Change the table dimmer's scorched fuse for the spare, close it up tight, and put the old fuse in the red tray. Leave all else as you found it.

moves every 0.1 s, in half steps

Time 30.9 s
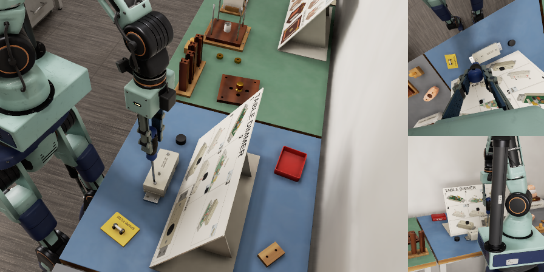C549 R484671389500600500547500589031e425551430

hold
hold
R500500503e500502506
R503504506500498500500e505504513
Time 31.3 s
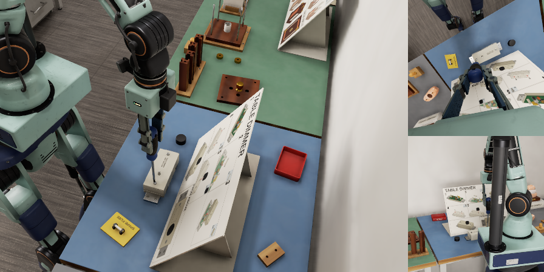C549 R484671389499600500546500589031e425551430

R502510504500484500500e512506514
R500516500500464500500e513504506
R500512497501432499500
R498506496501404499500
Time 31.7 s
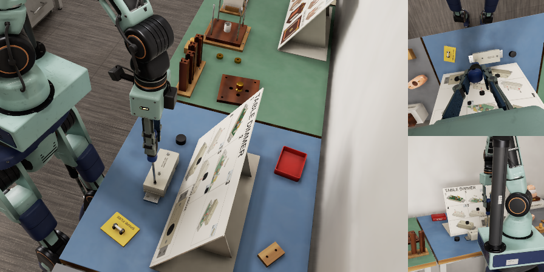C549 R484673390500600500510500600031e427551431

R500506497500394500500
R500506497500390500500
R500506497500388500500
R500506497501388499500
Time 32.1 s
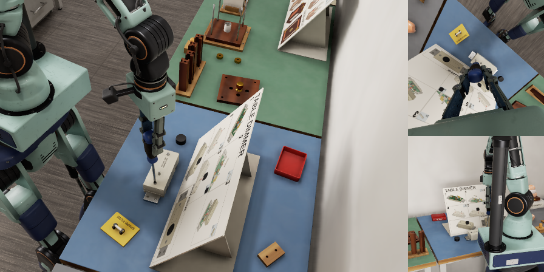C549 R484672389500600500433500574031e425551427

R501506499500388500500
R503506500500390500500
R503508500500390500500
R501508499501388501500
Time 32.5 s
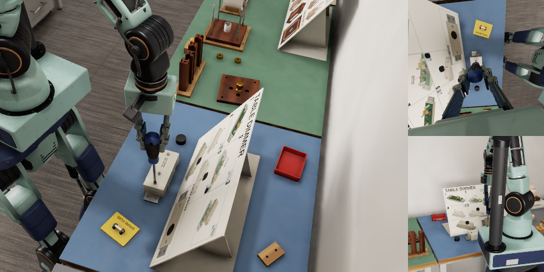C549 R485672389500600500400500501031e424550424

R503508500501388501500
R503508500501388501500
R501508501500388500500
R501508501501390499500
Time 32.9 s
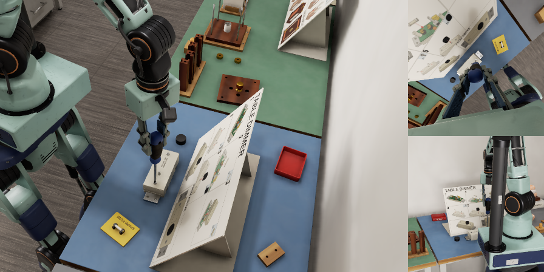C549 R485672389500600500433500425031e424550422

R501508501500390500500
R503508503500390500500
R500508503500388500500
R500508503500388500500
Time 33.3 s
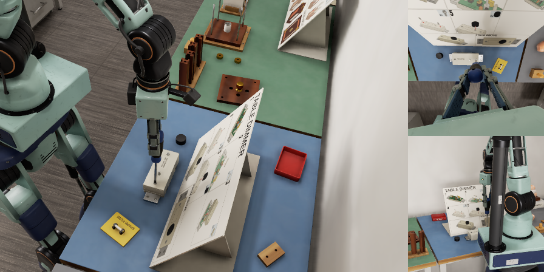C549 R486672389500600500511500401031e423550420

R500508503500388500500
R500508503501390501500
R499508501501388501500
R497508503500388500500
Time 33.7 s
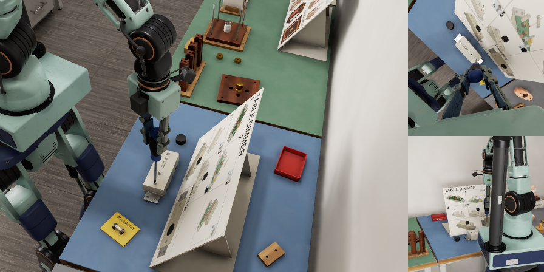C549 R486672390500600500581500442031e423550419

R497508503501388499500
R499508501500390500500
R499508501500388500500e503500503
R497508500501388499500
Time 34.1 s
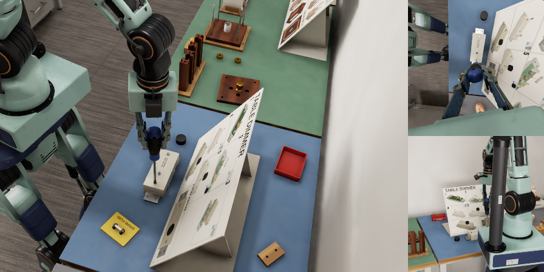C549 R485672390500600500598500521031e422550419

R497508500501390499500
R497508500500396500500
R499508501500428500500
R500508500500466500500
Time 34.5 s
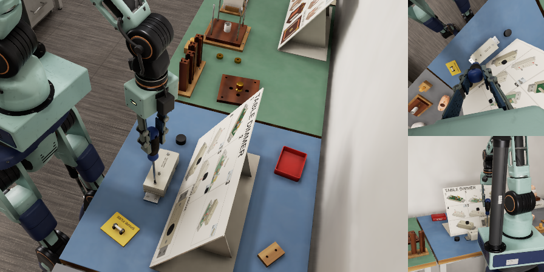C549 R485672390500600500567501574031e421550418

R500508500501482499500
R500508500501486499500
R500508500500486500500
R500508500500486500500
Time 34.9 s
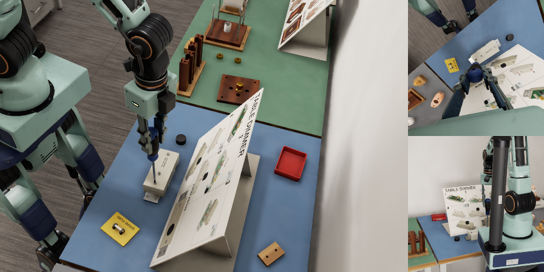C549 R485672390500600500558501582031e421550418

R500508500500486500500
R500510500500486500500
R500510500500486500500e498502482
R500510500501486499500e493502469
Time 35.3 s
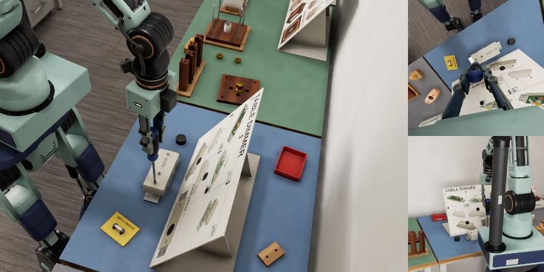C549 R485672390499600499549501587031e420550417

R499510499503486500500e491502465
R500510500503486500500e493502466
R499510501501486499500e491502465
R499510501501486499500e491504465
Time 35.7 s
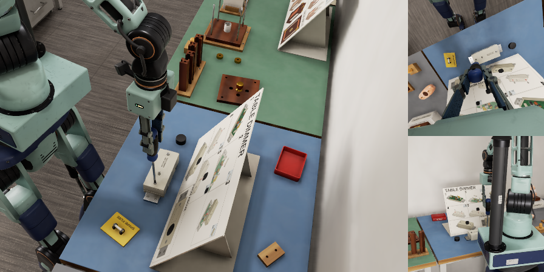C549 R484672390500600499539501592031e418550410

R500508500503486500500e493506464
R503508500503488500500e494506471
Re498504482
hold
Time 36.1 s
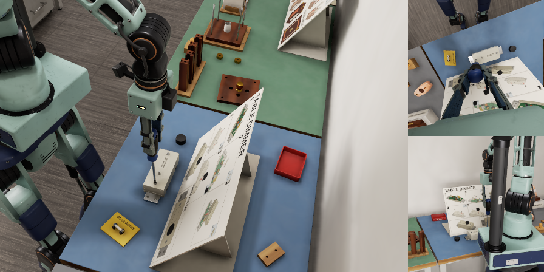C549 R484672389499600500533501594031e416550405

hold
R500498503501518499500
R499490501501538499500
R501488501500568500500
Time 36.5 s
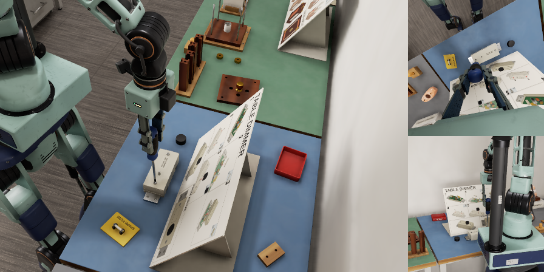C549 R484671390500600500551500586031e415550407

R503494500500596500500
R503500500500608500500
R503500500499610501500
R503500500499610501500
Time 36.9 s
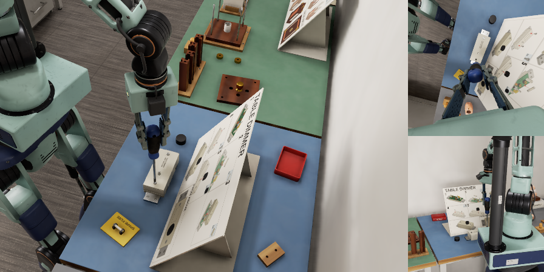C549 R485671390500600500598500522031e416550409

R503500500500610500500
R503500500500608500500
R501500499500610500500
R501500499500610500500
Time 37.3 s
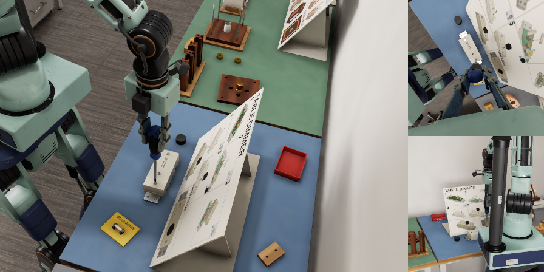C549 R485671389500600500582500442031e417550410

R501500499500610500500
R500500497501610501500
R500500497501612501500
R500500497499610501500
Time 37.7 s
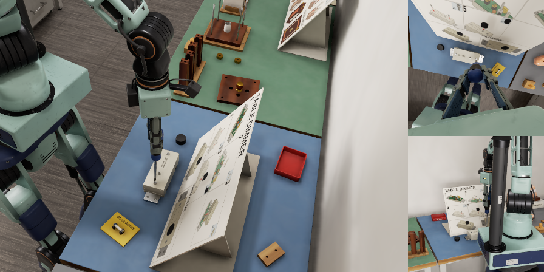C549 R485671389500600500511500401031e418550411

R500498497499608501500
R500498497500610500500
R499500499500610500500
R499500499500610500500
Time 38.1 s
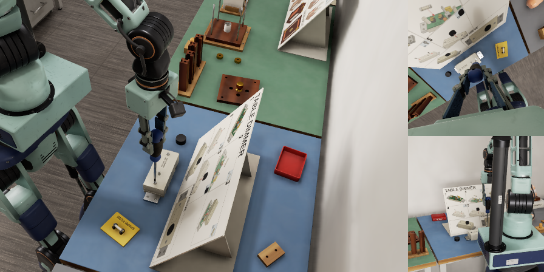C549 R485671389500600500434500425031e418550412

R499500499500610500500
R497500500500610500500
R497500500499612501500
R497500500499612501500
